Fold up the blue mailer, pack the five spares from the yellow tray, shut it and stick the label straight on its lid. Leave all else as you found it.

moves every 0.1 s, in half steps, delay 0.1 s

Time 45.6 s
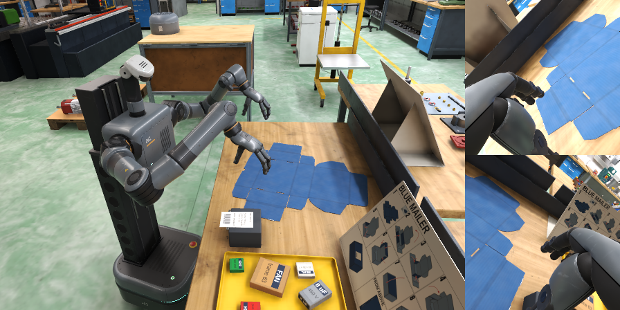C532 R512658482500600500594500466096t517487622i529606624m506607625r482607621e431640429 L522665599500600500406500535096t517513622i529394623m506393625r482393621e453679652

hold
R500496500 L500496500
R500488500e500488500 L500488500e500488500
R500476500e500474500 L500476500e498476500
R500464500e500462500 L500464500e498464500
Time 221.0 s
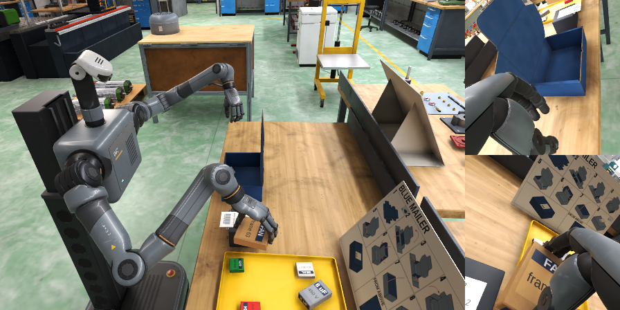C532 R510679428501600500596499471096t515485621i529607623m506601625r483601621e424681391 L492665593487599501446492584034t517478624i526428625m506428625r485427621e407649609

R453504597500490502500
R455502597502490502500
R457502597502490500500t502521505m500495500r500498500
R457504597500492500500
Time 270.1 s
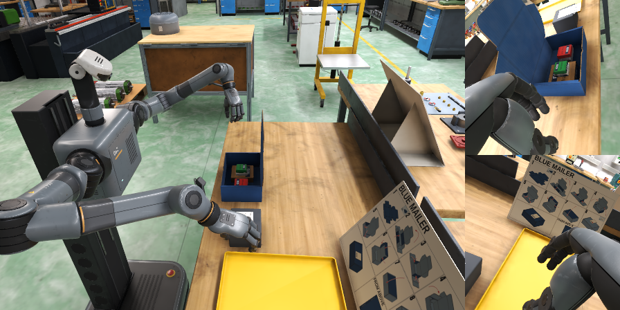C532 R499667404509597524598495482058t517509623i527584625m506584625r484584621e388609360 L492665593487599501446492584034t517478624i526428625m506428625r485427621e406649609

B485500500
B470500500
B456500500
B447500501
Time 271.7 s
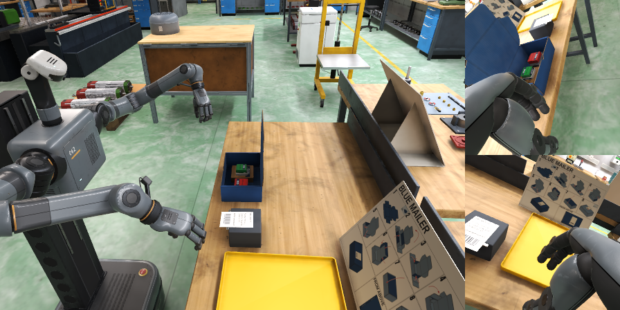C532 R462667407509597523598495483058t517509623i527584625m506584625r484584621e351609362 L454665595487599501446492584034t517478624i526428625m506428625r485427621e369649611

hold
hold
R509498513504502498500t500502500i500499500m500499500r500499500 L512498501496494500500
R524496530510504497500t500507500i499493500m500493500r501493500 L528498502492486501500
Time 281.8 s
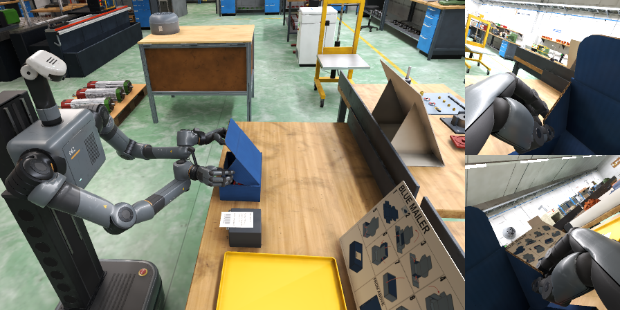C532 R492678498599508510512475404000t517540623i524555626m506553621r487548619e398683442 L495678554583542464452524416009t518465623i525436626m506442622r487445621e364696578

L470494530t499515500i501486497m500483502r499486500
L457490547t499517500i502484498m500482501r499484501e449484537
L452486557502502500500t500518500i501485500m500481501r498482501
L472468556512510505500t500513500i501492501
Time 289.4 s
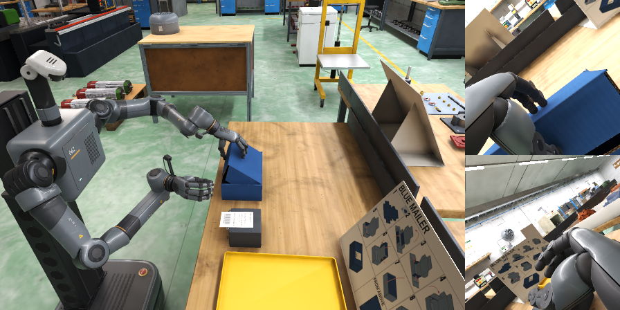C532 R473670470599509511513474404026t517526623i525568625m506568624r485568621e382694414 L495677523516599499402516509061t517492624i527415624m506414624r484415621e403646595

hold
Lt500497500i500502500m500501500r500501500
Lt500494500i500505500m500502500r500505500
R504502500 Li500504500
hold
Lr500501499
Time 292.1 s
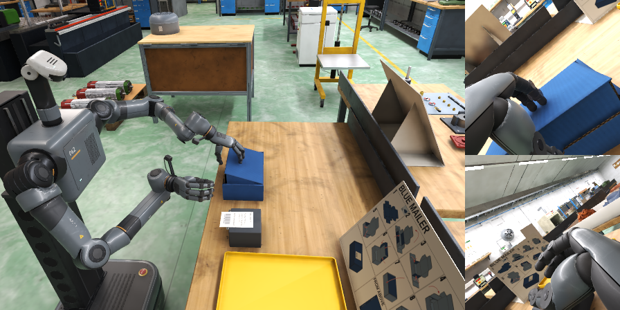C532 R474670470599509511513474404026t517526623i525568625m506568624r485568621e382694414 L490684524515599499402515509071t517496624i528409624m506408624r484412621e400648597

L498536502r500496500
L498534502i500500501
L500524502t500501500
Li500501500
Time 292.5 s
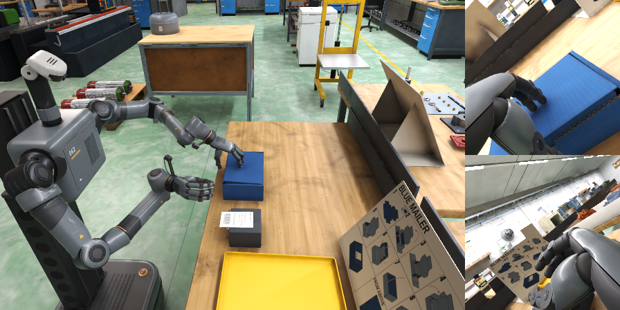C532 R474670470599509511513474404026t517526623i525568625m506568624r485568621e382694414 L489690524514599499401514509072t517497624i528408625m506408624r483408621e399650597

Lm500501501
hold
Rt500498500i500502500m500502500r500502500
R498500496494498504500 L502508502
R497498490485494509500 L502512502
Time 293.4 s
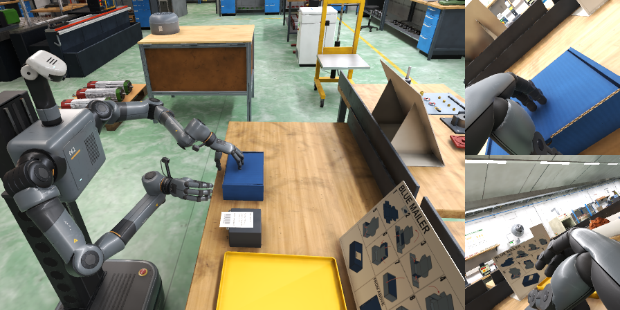C532 R472670466596523516525457413030t516524623i526570625m506570624r485570621e380692404 L489691524515599499402515509072t516498624i528409625m506408624r483408621e399651597

R491496479469488518500e493476447 L498488500
R491496479469488518500e491474449 L498466500
R489496479469488518500 L502442506500504500500
R489494479467488516500 L507436516500510502500
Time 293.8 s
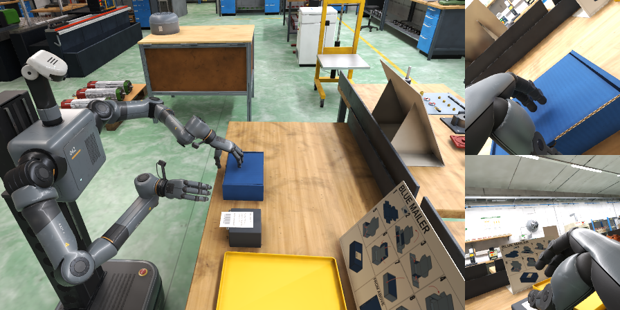C532 R470670462590539517539442429030t516524623i526570625m506570624r485570621e378687393 L489685525514599499401514510072t517498624i528409625m506410625r483408621e399648598

R489494481469488516500 L520446537502520504500m500499500
R491496481469488518500 L536456557504530506500
R491496481469488518500e497464456 L544462565504536506500e493452514
R491496481467488518500e499460458 L544462565502538504500
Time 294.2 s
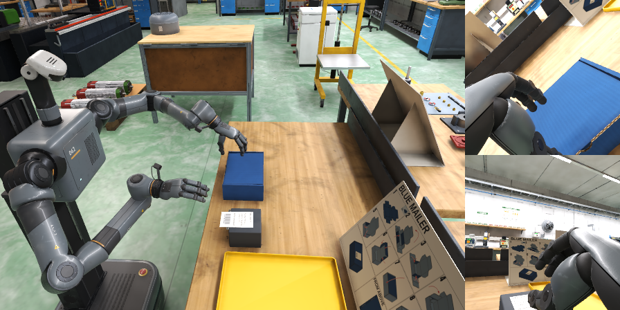C532 R467669457583554514553433448030t516524623i526570625m506570624r485570621e376680384 L496675535510600499405510530072t517498624i528409625m506409625r483408621e397639600

R491496481467488518500e497460462 L544462565502538506500
R491494481469488518500e496458464 L544462565502538506500
R491496481469486518500 L542464565504538506500
R491496481469488518500 L542466565504538506500
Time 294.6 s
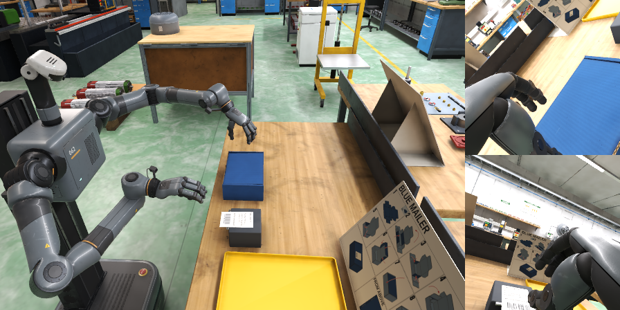C532 R465669453574567507566430471030t516524623i526570625m506570624r485570621e375671376 L505667550505600498417505555072t517498624i528409625m506409625r483408621e401633598

R491496483469488518500 L540468563504536504500
R491496483471488516500 L538470559504534504500
R493498487477490512500 L531476548502528504500
R495498490483494509500 L522482534502520502500
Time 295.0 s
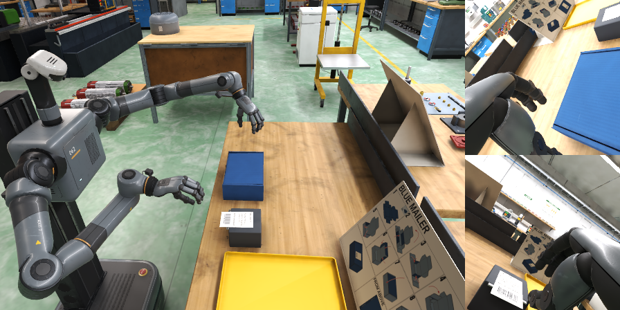C532 R463669450566575498575434491030t516524623i526570625m506570624r485570621e375663371 L513661562501600499433501574072t517498624i528409625m506409625r483408621e412631588

R496498494492498505500 L511492519502510502500
hold
R500500500500500500500
hold
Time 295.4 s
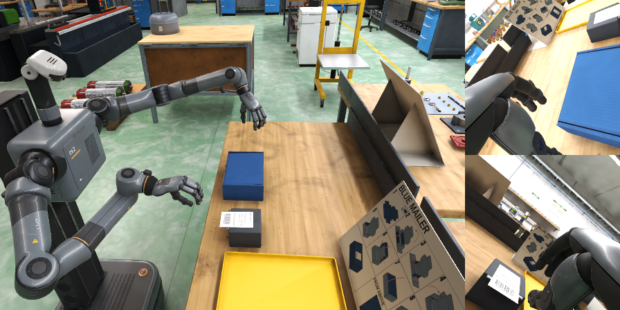C532 R462669449564577495576436494030t516524623i526570625m506570624r485570621e375662371 L515660564500600500436500577072t517498624i528409625m506409625r483408621e415629584

R500502500500500498500 Lt500499500i500503500m500503500r500503500
R504518502499500492500 Lt500497500i500505500m500505500r500505500
R512538503499500484500e492516503 L500498500i500505500m500505500r500505500
R518560505498498474500 Lt500497500i500505500m500505500r500505500
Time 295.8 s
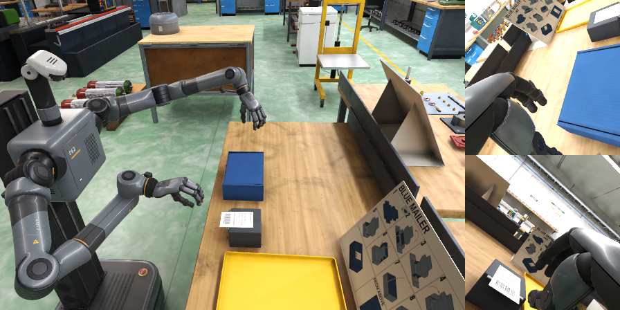C532 R464672449569573495572431495030t516524623i526570625m506570624r485570621e374664371 L515660564500600500436500577066t517496624i527413625m506413625r484413621e415629584

R522576505498498468500 Lt500497500i500505500m500505500r500505500
R524582508498498466500 Lt500497500i500505500m500505500r500505500
R528576508498498470500e504538526 Lt500497500i500505500m500505500r500505500
R538556507497498478500e516522523 Lt500497500i500505500m500505500r500505500
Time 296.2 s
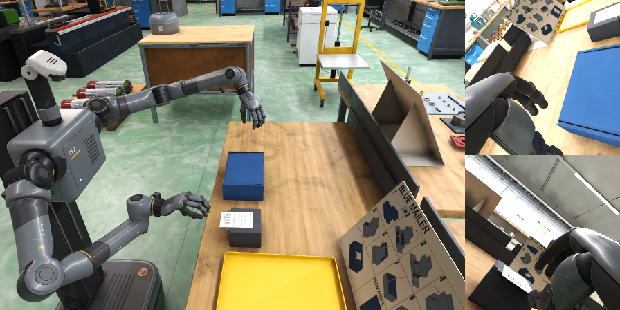C532 R470688450584555494555416496030t516524623i526570625m506570624r485570621e372673376 L515660564500600500436500577057t517493624i527419625m506419625r484419621e415629584

R548530501499498488500 Lt500497500i500505500m500505500r500505500
R546514497 Lt500496500i500505500m500505500r500505500
R542504497 Lt500496500i500505500m500505500r500505500
R536500498 Lt500496500i500505500m500505500r500505500
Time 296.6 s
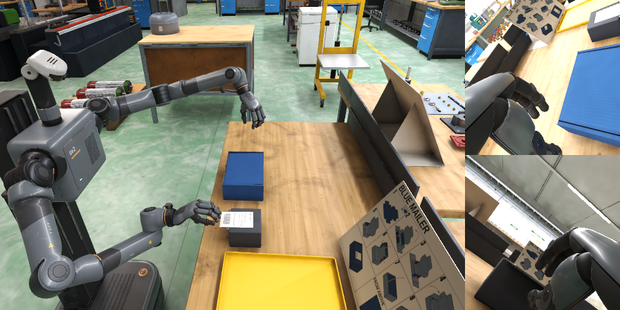C532 R479692451586550495550413497030t516524623i526570625m506570624r485570621e377675380 L515660564500600500436500577046t517488624i526425625m506425625r485425621e415629584

R530500496 Lt500495500i500505500m500505500r500505500
R518500499 Lt500495500i500505500m500505500r500505500
Lt500495500i500505500m500505500r500505500
R500498500 Lt500495500i500505500m500505500r500505500
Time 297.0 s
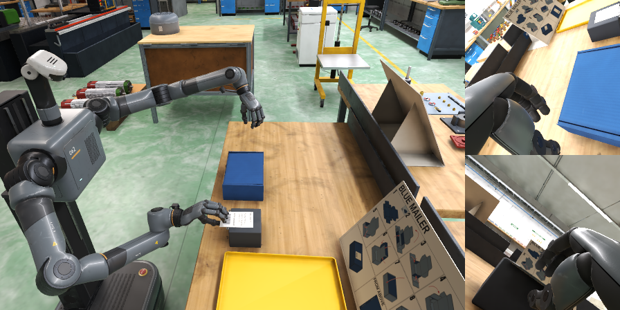C532 R484692450586550495550414497030t516524623i526570625m506570624r485570621e379675381 L515660564500600500436500577035t517483624i525431625m506431625r485431621e415629584

Lt500494500i500505500m500505500r500505500
Lt500494500i500505500m500506500r500505500
Lt500494500i500505500m500506500r500505500
R498498500 Lt500494500i500505500m500506500r500505500
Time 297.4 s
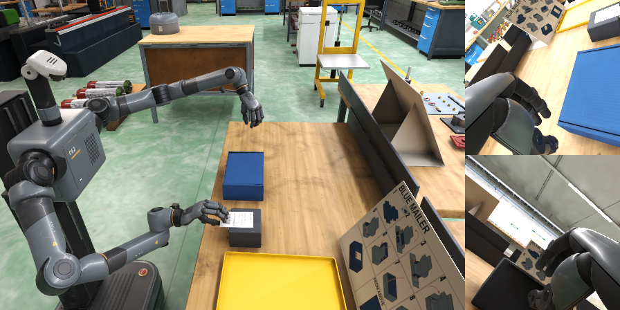C532 R484692450586550495550414497030t516524623i526570625m506570624r485570621e379675381 L515660564500600500436500577022t517476624i525437625m506438625r486437621e415629584

L498500498t500494500i500505500m500506500r500505500
Lt500494500i499505500m500506500r500505500
Lt500493500i499505500m500506500r500505500
Lt500494500i499506500m500505500r500505500
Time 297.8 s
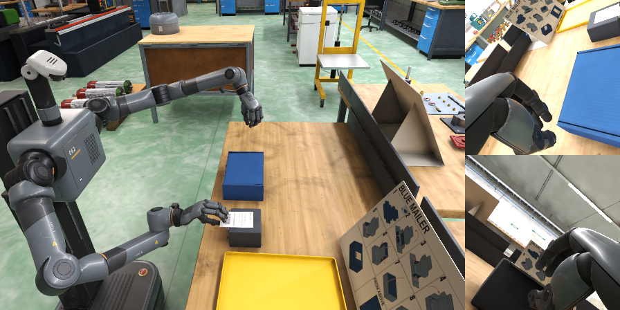C532 R484692450586550495550414497030t516524623i526570625m506570624r485570621e378675381 L514660564500600500436500577008t517469624i524444625m506446625r487443621e415629584

Lt500493500i500505500r500505500
Rt500504500i499495500m500496500r500496500 Lt500493499
Lt500493499
Rt500504501i499494500m500496501r500496500 Lt500496499i500503499m500501499
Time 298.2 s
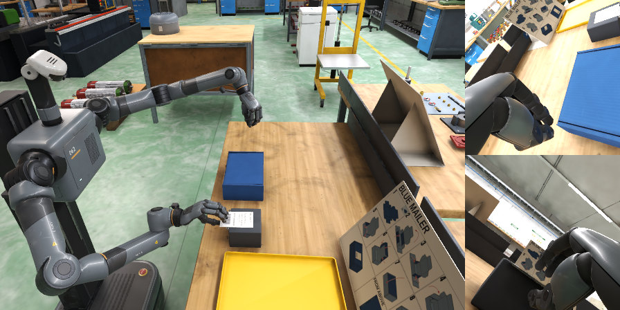C532 R484692450586550495550414497024t516526623i525567625m506567624r486568621e378675381 L515660564500600500436500577000t517461624i524448625m506449625r487448621e415629584

Rt500503500i499494499m500496500r500496500 Lt501487495i499509496m500504497
Rt500504500i499494500m500495500r500496500 Lt503475489i499516493m500508496
Rt500505500i500495500m500494500r500496500 Lt503482492i499511495m500505497
Ri500496500m500495500r500496500 Lt502491497i499507497m500502499
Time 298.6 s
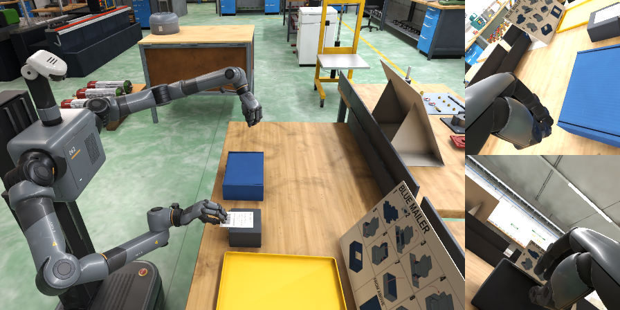C532 R484692450586550495550414497014t517531624i525560625m506562625r486563621e378675381 L515660564500600500436500577000t516457622i524449625m506450624r487448621e415629584

Rt500504500i499495500m500495500r500496500 Lt501500499i500501499m500499500
Rt500505500i500495500m500495500r500496500 Lt500501500i500501500
Rt500505500i500495500m500495500r500496500
Rt500505500i500495500m500494500r500496500
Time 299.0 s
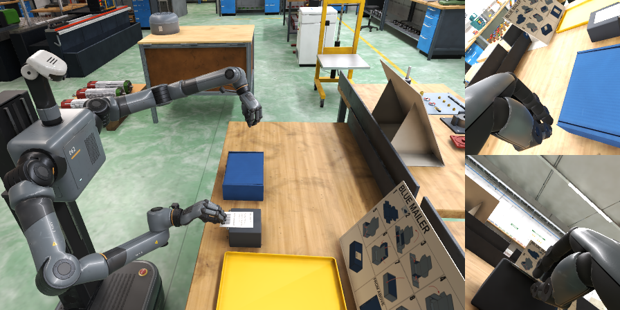C532 R484692450586550495550414497003t516535624i524555625m506555625r486558621e378675381 L515660564500600500436500577000t516460623i524448625m506449624r487448621e415629584

Rt500505500i500499500r500496500
R500500498t501502499i500497499m500499499r500495500 Lm500501500
Rt501509497i500495498m500498498r501492500
Rt501514495i499491497m500496497 Lt501498499i500502499
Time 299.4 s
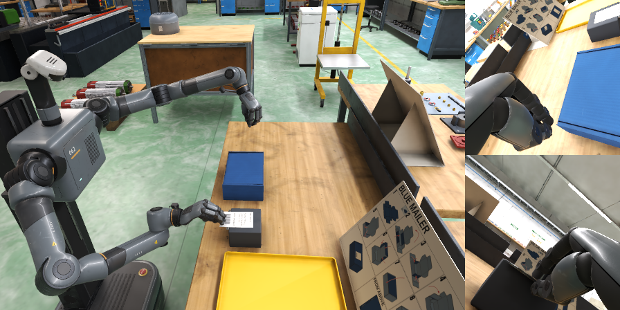C532 R483692450586550495550413497001t517536624i524554625m506554625r487552621e378675381 L514660564500600500436500577000t516460623i524449625m506450624r487448621e415629584

Rt502517494i499489496m500494497
R498500500
R494500500r500496498
R490498499
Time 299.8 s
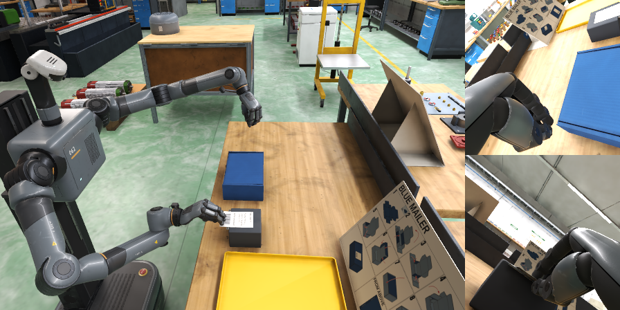C532 R483691450587550495550413497000t517538623i524553625m506553624r487551622e378675381 L515660564500600500436500577000t516460622i524449625m506450624r487448621e415629584

R486494501
R482488501
R478484503t501514495e497492490
R476478502 Lt501497500i500502499
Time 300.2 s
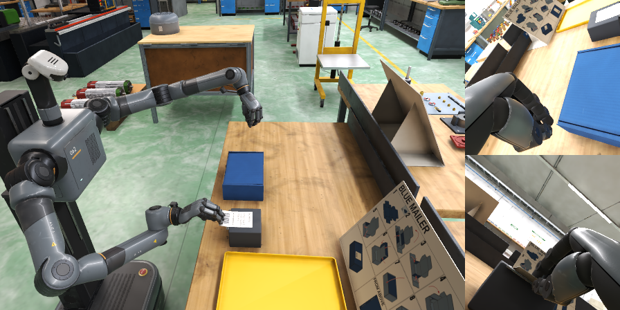C532 R481689450586550495550413497000t517539623i524552625m506553624r487550621e377674379 L515660564500600500436500577000t516460622i524449625m506450624r487448621e415629584

R482476501 L500498500
R484470501
R482460501
R474448502
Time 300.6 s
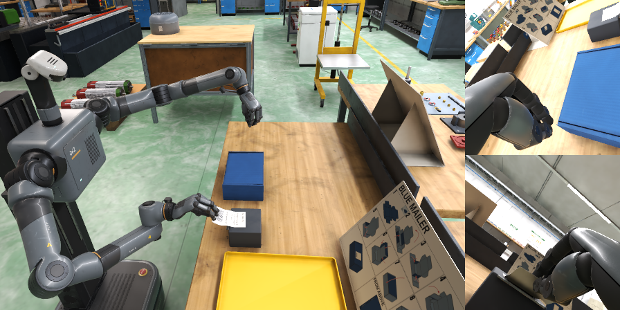C532 R477683450586550495550414497000t516541623i524552625m506553624r487547620e376672377 L515660564500600500436500577000t517460623i524448625m506450624r487448621e415629584

R468436504e493480484
R470428504e499478486
R477426509e507482492
R494438530e527500514
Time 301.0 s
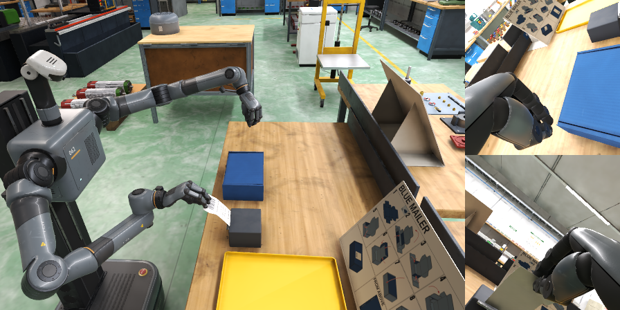C532 R471668451586550495550414497000t516541623i524552625m506553624r487547620e375668374 L515660564500600500436500577000t517460623i524448625m506450624r487448621e415629584

R516462563500502500500e559522550
R532484588e575536577
R539494599e576532589 Lt500498499
R539498599e568522591
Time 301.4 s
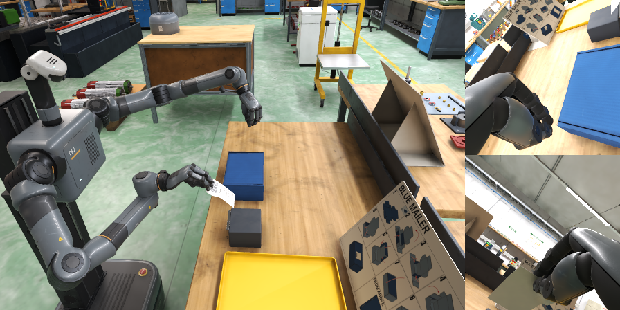C532 R476663468586550494550414497000t516541623i524552625m506553624r487547620e389674388 L515660564500600500436500577000t517460623i524448625m506450624r487448621e415629584

R540496597e562514592
R538496597500500498500e556508594
R538498597500502500500e552500596 Lt501498500
R539498599e546492597
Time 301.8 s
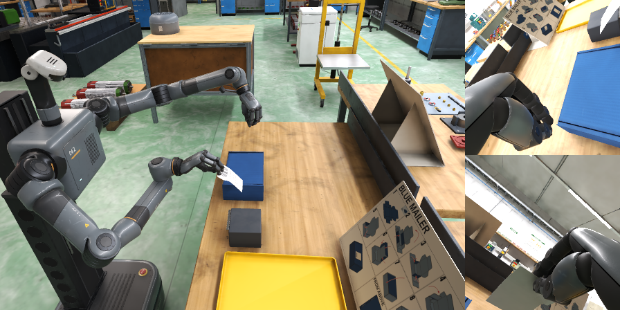C532 R484662489586550493550413497000t516541623i524552625m506553624r487547620e402675409 L515660564500600500436500577000t516460623i524449624m506450624r487448621e415629584

R540496597e538488595
R540496595502500500500e532482596
R540498595e526478598
R538498593e522472598
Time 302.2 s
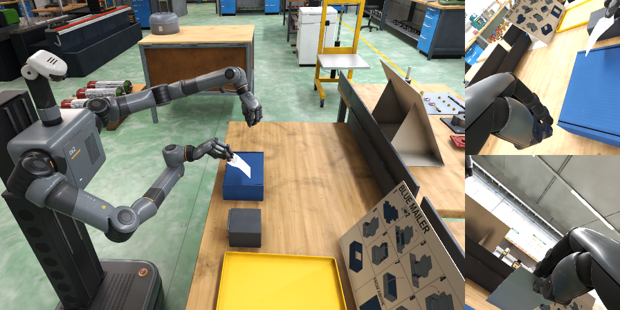C532 R493662510586550492550414496000t516541623i524552625m506553624r487547620e409672430 L515660564500600500436500577000t517460623i524448624m506450624r487448621e415629584

R536498587500500500500t503511496i499490496
R531496574
R524498556e506470563
R516498531e506476534
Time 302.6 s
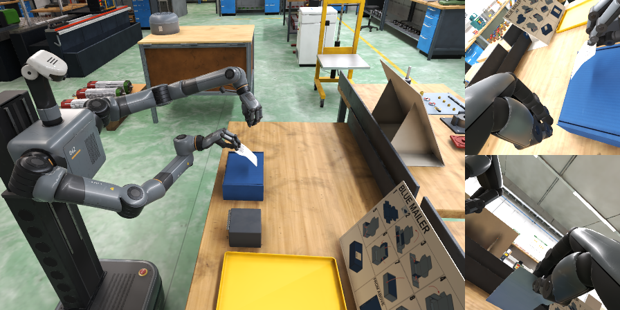C532 R499661526586550492550414496000t516540623i524552625m506553624r487547620e411665448 L515660564500600500436500577000t517460623i524448624m506450624r487448621e415629584

R507500511e503488512
R502500500
hold
hold
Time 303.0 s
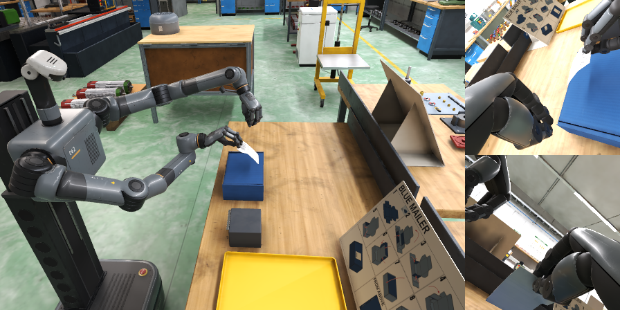C532 R500661528586550492550414496000t516540623i524552625m506553624r487547620e411664449 L515660564500600500436500577000t517460623i524448624m506450624r487448621e415629584

hold
R500518498502504498500e502496504 L501504484
R500536496504506498500e502494506 L502510466
R500546498e502494506 L504516446
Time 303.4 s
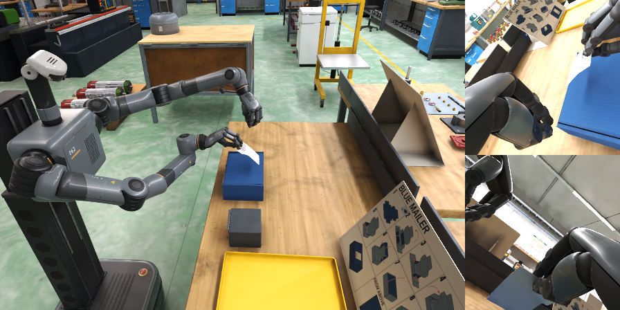C532 R500665528586550491549413494000t516540623i524552625m506553624r487547620e412663450 L515661560500600500436500577000t517460623i524448624m506450624r487448621e415630584

R498546498502502500500e502494504 L505520432
R488542499e504496502 L505524420
R480536501e502498498 L506526414
R478534503e502498498 L506526410
